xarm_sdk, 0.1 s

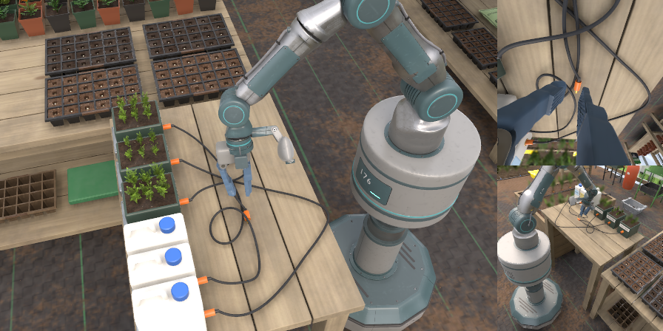R 562 -86 945, 5 27 -96, -90 44 8, 25. Base. Camera 967 598 1973, -34 -56 -76, -86 52 0
arm.set_servo_cartesian([561.7, -86.3, 945.5, 175.4, 15.2, -117.2])
arm.set_gripper_position(235)
base.move(0.0, 0.0, 0.0)

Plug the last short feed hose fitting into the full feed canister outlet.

arm.set_servo_cartesian([554.8, -76.2, 924.1, 174.4, 15.8, -112.0])
base.move(0.1, -0.1, 0.0)
